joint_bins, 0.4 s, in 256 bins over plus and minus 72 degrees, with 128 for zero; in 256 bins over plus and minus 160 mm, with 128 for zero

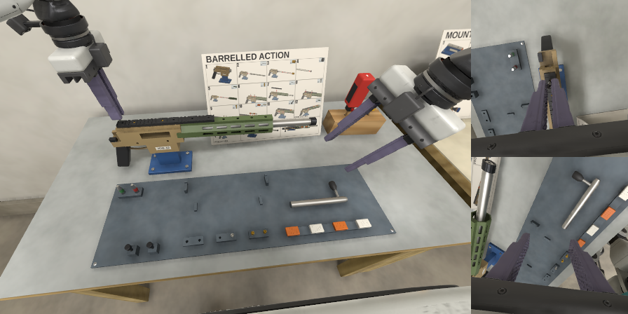R joints 102 79 -91 122 106 -77 -69, 400 -265 1023, 16 34 -92, -90 -32 -28, 66. L joints 99 33 -91 65 96 -97 -58, 578 251 1026, 0 0 -100, 100 0 0, 8. Torso joints 381. Base. Head -6 51. Camera 146 -8 1344, 63 -6 -78, -10 -99 0

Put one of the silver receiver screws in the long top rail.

128 128 128 128 128 128 128 132 127 128 128 127 128 128 128 0 128 128 128 128 128 128
